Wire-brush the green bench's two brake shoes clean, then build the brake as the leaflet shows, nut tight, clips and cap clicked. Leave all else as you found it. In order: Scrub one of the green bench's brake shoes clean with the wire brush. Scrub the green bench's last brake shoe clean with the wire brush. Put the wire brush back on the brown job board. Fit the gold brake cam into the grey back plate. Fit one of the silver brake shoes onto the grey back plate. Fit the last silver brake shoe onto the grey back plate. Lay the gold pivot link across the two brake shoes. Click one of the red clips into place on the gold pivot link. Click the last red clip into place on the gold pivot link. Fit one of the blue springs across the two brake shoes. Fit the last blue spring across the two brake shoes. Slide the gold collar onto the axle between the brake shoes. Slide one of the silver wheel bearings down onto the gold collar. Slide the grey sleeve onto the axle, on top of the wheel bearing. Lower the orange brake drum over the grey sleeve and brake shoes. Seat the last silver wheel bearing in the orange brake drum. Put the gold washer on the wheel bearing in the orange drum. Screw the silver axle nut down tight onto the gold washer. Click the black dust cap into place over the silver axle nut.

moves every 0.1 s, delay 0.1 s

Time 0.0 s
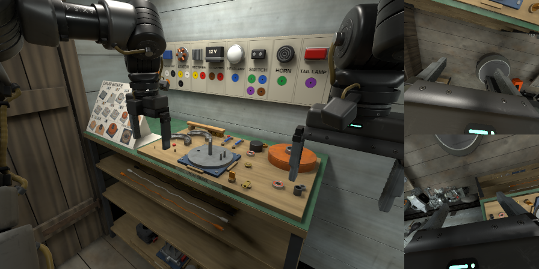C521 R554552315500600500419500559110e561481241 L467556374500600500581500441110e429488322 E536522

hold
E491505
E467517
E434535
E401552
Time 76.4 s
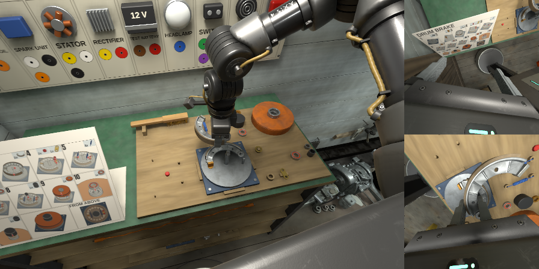C550 R516625344500600500493500600026e565520345 L396538282509597520596496474110e380480203 E482550

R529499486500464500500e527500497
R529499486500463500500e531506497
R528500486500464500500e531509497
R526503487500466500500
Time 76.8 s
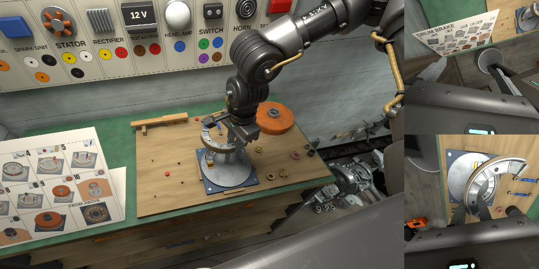C550 R528625338500600500443500582026e578522345 L396538282509597520596496474110e380480203 E482550

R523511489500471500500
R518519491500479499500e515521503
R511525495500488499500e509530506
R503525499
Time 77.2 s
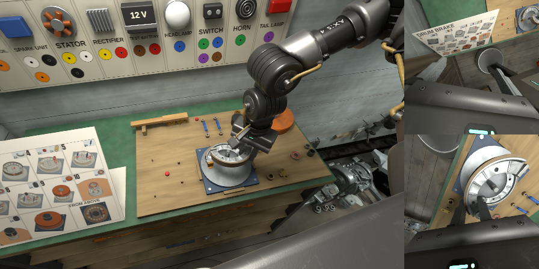C550 R537631334500600501416500555026e587528344 L396538282509597520596496474110e379480203 E482550

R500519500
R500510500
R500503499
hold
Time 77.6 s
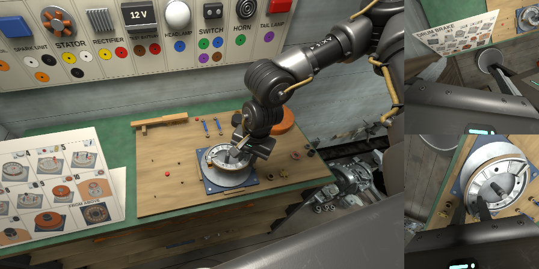C550 R538638334501600500416500553026e587536346 L396538282509597520596496474110e380480203 E482550

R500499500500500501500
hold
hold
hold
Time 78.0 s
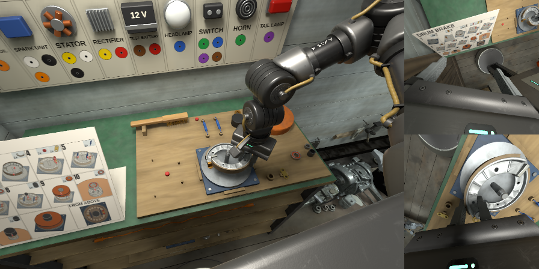C550 R537638334500600501416500554026e588536346 L396538282509597520596496474110e380480203 E482550

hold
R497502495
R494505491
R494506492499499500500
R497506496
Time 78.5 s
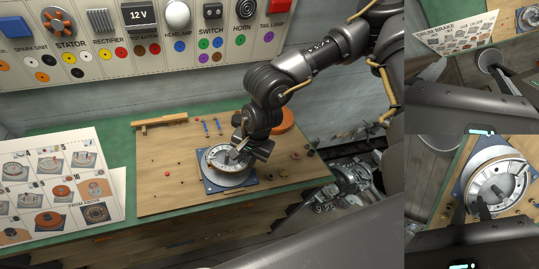C550 R536639332500600501416500554026e586537347 L396538282509597520596496474110e379480203 E482550

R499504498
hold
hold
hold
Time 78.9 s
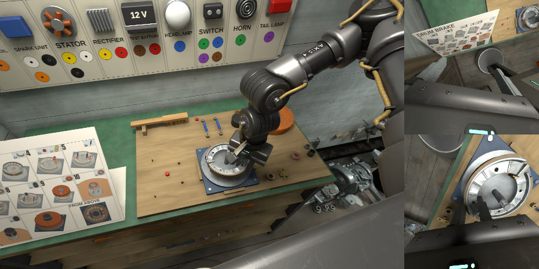C550 R535641331500600500415500553026e584539347 L396538282509597520596496474110e380480203 E482550

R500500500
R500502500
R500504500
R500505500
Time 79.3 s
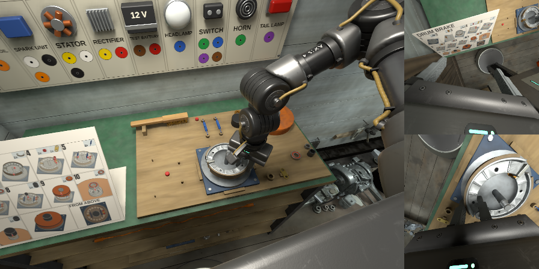C550 R535641331500600500415500553026e584539348 L396538282509597520596496474110e380480203 E482550

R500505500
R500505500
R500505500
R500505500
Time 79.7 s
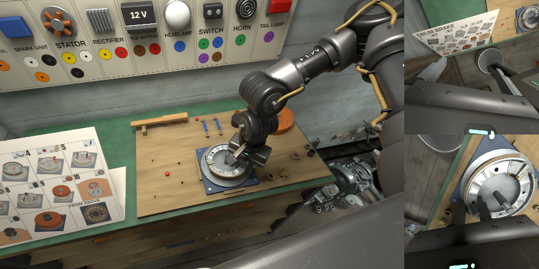C550 R535644331500600500415500553026e584541348 L396538282509597520596496474110e380480203 E482550

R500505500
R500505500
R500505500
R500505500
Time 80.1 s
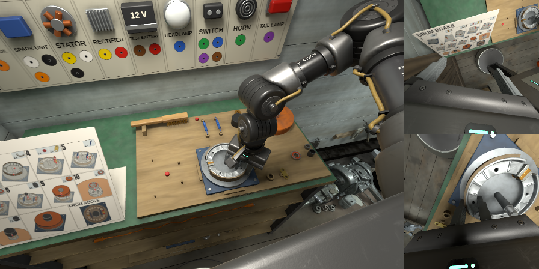C550 R535646331500600500415500553026e584543348 L396538282509597520596496474110e380480203 E482550

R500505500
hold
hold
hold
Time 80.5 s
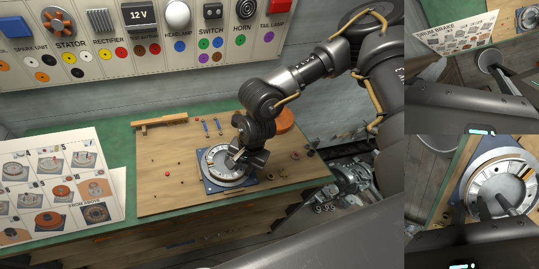C550 R535648331500600500415500553026e584545348 L396538282509597520596496474110e380480203 E482550

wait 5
R500500500500502500500
R499500500500503500510
R499500500500502500509
R500500500
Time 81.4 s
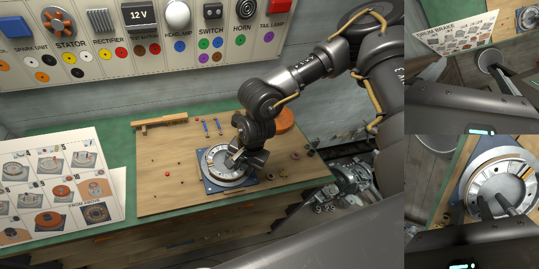C550 R535648331500600500416500555036e583545348 L396538282509597520596496474110e380480203 E482550

hold
hold
hold
R500487500
R501476500500502500500
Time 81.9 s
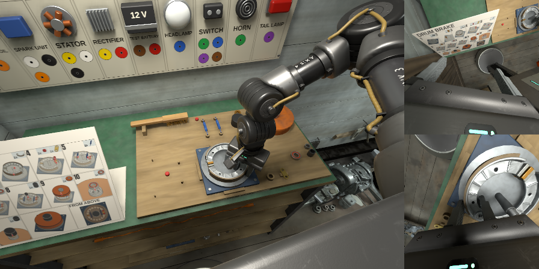C550 R535647331500600500417500555035e583545348 L396538282509597520596496474110e380480203 E482550

R507474500500508500500
R513480499500516500500
R515489499500525500500
R516496501500533500500e516495494
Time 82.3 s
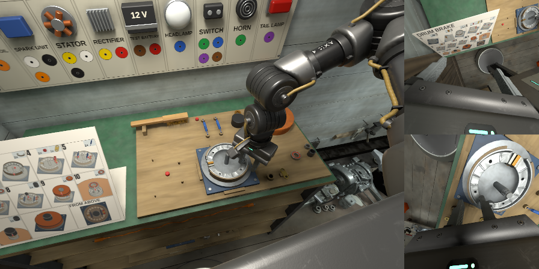C550 R539638331500600500427500568035e588538346 L396538282509597520596496474110e380480203 E482550

R517501501500536500500
R518502500500536500500
R519503500500535500500
R520503500500535500500
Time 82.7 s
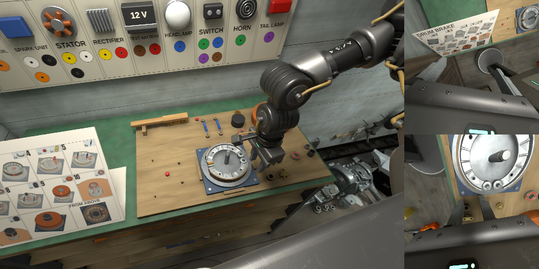C550 R546638331500600500471500596035e596538343 L396538282509597520596496474110e380480203 E482550

R520503500500535500500
R520503500500536500500e525511489
R519503500500536500500
R520504500500536500500
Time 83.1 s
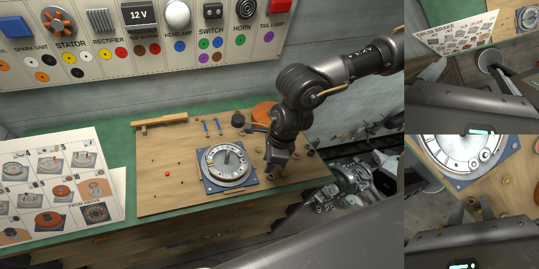C550 R555639331500600500523500597035e606540339 L396537282509597520596496474110e380480203 E482550

R520503500500536500500
R520503500500535500500
R519503500500536500500e517501488
R518504500500536500500
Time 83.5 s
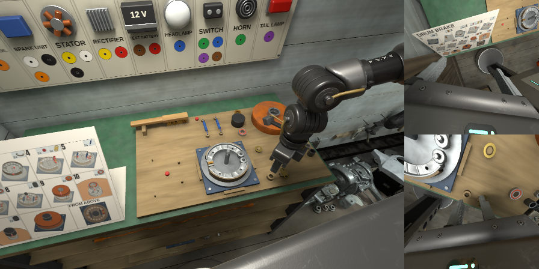C550 R563640331500600500569500572035e616543334 L396537282509597520596496474110e380480203 E482550

R515504501500535500500
R514505500500533500493
R513507500500524500500
R512510500500514499500
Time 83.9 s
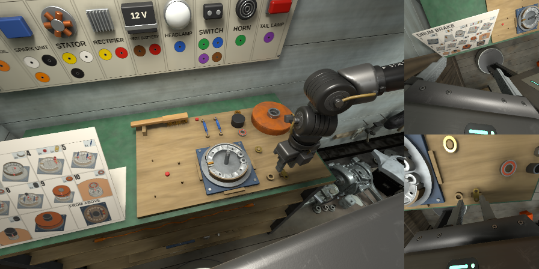C550 R569643332500600500595500530030e623545329 L396538282509597520596496474110e379480203 E482550

R508510500500506499500e506510496
R503508500500502500500e504511497
hold
R500501500
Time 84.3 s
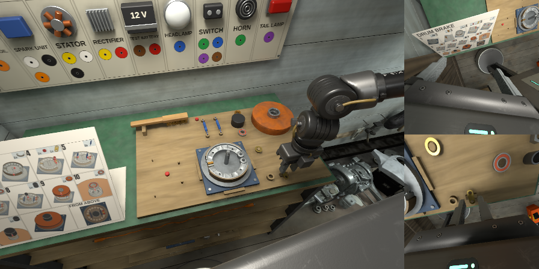C550 R572646332500600500598500521028e626549327 L396537282509597520596496474110e380480203 E482550

hold
hold
hold
R499506500
R499512500500499500500
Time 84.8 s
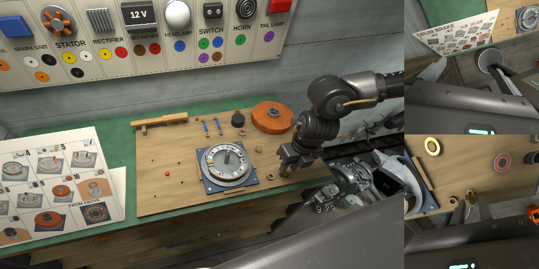C550 R572646332500600500598500522028e626549327 L396537282509597520596496474110e380480203 E482550

R499513499
R499511499
R500508500
R500504500
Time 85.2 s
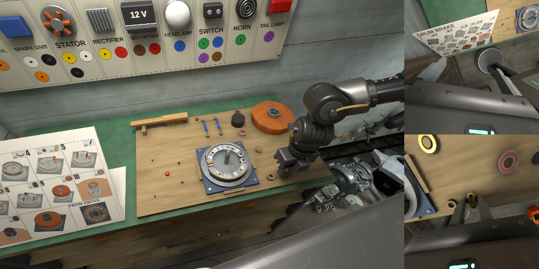C550 R572652331500600500597500522028e625552328 L396537282509597520596496474110e380480203 E482550

hold
hold
R500500500500500500472
hold
hold
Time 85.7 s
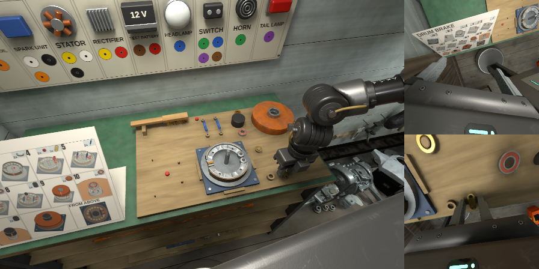C550 R572652331500600500597500522023e625553328 L396537282509597520596496474110e380480203 E482550

hold
hold
hold
R495489501
R488478503
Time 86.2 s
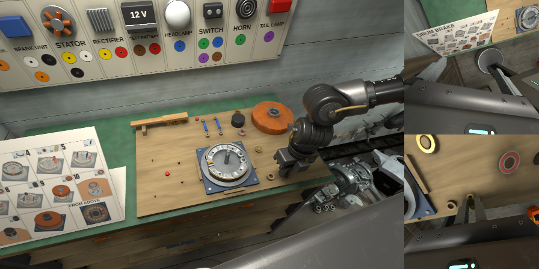C550 R572652331500600500597500522014e625553328 L396537282509597520596496474110e380480203 E482550

R475476508
R462479512
R454481515
R450481517e453482527
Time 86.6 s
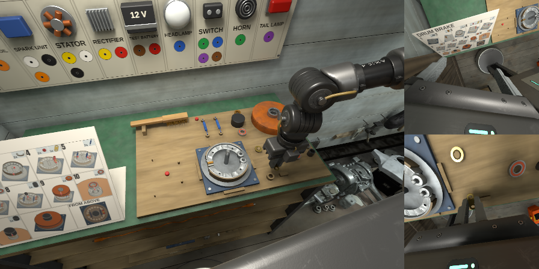C550 R559642335500600500597500522014e616547334 L396537282509597520596496474110e380480203 E482550

R452482516e453482522
R456485514e457485517
R467493510
R479502507
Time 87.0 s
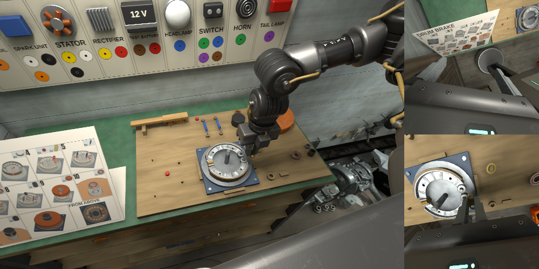C550 R540635342500600500597500522014e596540344 L396537282509597520596496474110e380480203 E482550

R491507503
R498507501
R501504500
hold
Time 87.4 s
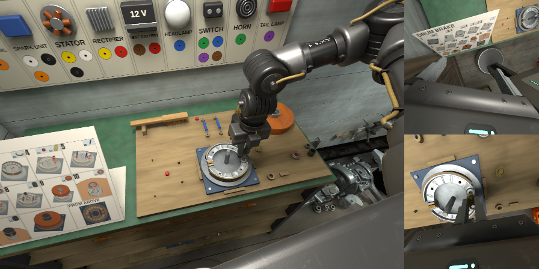C550 R536637343500600500597500522014e590541346 L396537282509597520596496474110e380480203 E482550

hold
hold
hold
hold
R500500500
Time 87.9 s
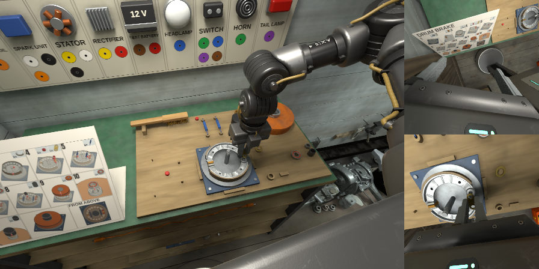C550 R536638343500600500597500522014e590541346 L396537282509597520596496474110e380480203 E482550

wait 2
R500501500
R500502499
R501503499500501500500
R501504499
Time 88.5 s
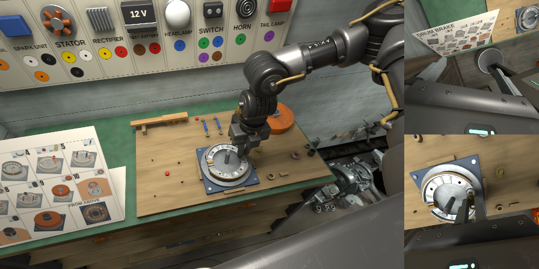C550 R536638343500600500597500522014e590542346 L396537282509597520596496474110e380480203 E482550

R500505500
R500506500
R500506500
R500505500
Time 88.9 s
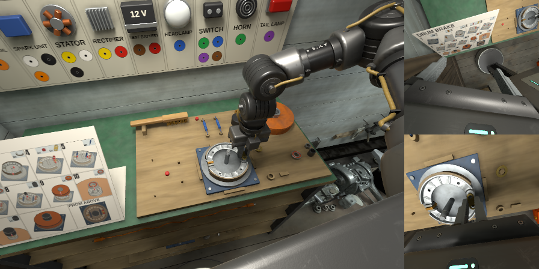C550 R536640343500600500598500522014e590543346 L396537282509597520596496474110e380480203 E482550

R500505500
R500505500
R500504500
R500502500
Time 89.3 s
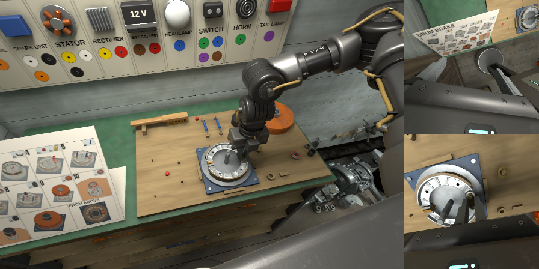C550 R536643343500600500598500522014e590545347 L396537282509597520596496474110e380480203 E482550

hold
hold
R500500500500500500510
R500500500500500500508
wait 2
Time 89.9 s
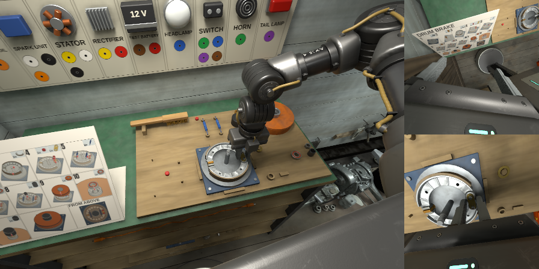C550 R536643343500600500598500522024e590545347 L396537282509597520596496474110e380480203 E482550

hold
hold
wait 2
R500488500
R500476500
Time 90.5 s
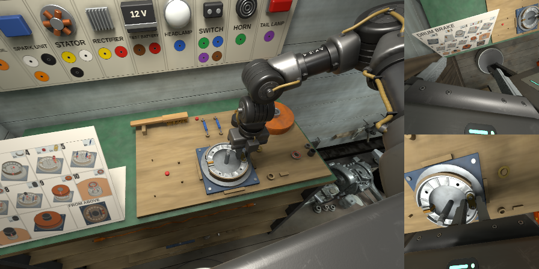C550 R536643343500600500598500522022e590545347 L396537282509597520596496474110e380480203 E482550

R497465499
R491463497
R478471496e480476502
R465484494499500500507
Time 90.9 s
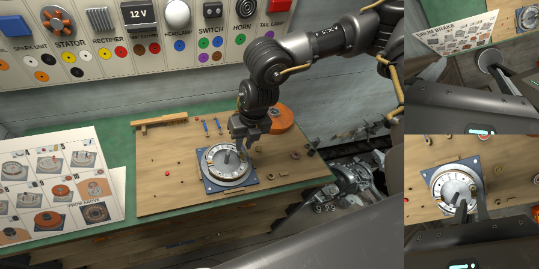C550 R533628342500600500598500521022e590537346 L396537282509597520596496474110e380480203 E482550

R455494493
R450500492
R449502492
R449502491
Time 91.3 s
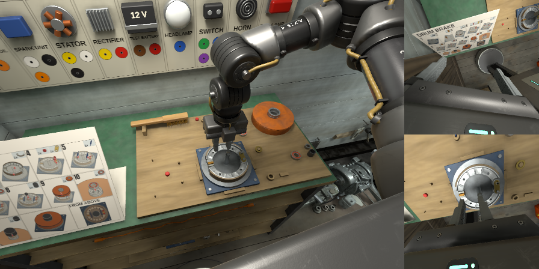C550 R515627339500600499598500521029e573534348 L396538282509597520596496474110e380480203 E482550

R449501490e448500499
R449501491e450499496
R449501491e450501493
R450503491e452503491
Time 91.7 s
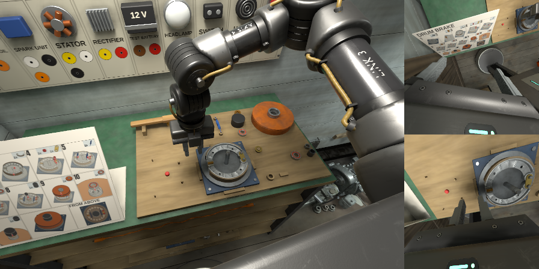C550 R493627336500600499598500521029e550534348 L396538282509597520596496474110e380480203 E482550

R455507492
R461513493
R474525496
R487536498
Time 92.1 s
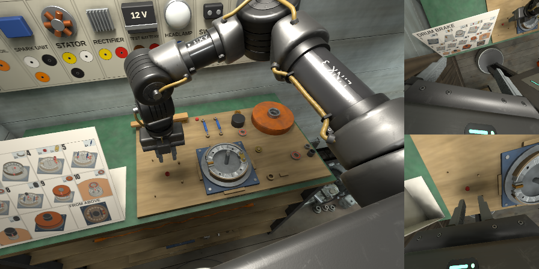C550 R474632332500600499598500522029e531537344 L396538282509597520596496474110e380480203 E482550

R496536500
R500529501
R501518500
R501509499
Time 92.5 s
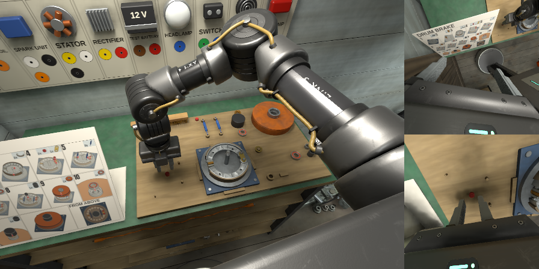C550 R472646332500600499598500522029e525548343 L396538282509597520596496474110e380480203 E482550

R500503499
R500501500500499500500
hold
hold
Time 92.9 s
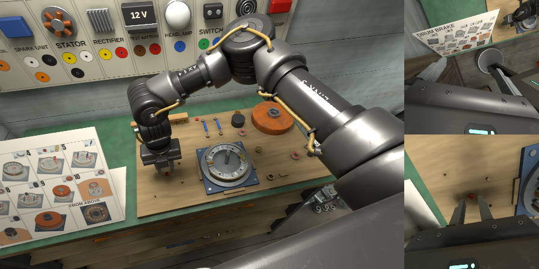C550 R472647332500600499597500522029e525550344 L396538282509597520596496474110e380480203 E482550

hold
R500507500
R500514500501500500500
R500515500
R500512501
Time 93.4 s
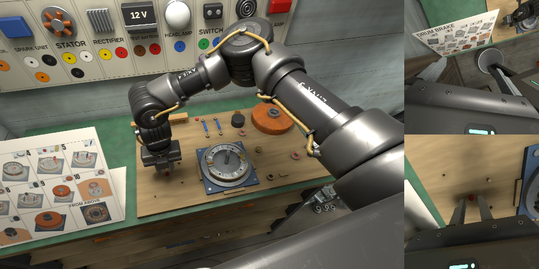C550 R472650332500600500597500522029e525552344 L396538282509597520596496474110e380480203 E482550

R500509501
R500505500
hold
hold
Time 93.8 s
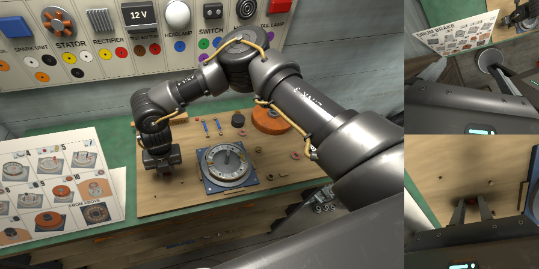C550 R472654332500600500597500522029e524555343 L396538282509597520596496474110e380480203 E482550

hold
R500500500500501500471
hold
hold
hold
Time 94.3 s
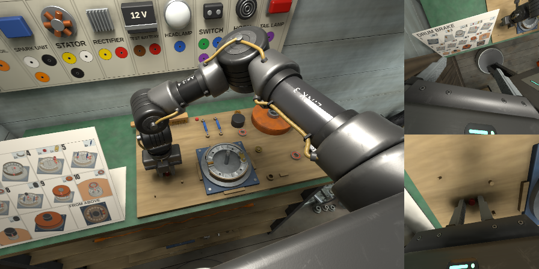C550 R472654332500600500598500522024e524555343 L396538282509597520596496474110e380480203 E482550

hold
hold
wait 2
R506489501
R514479503500499500500
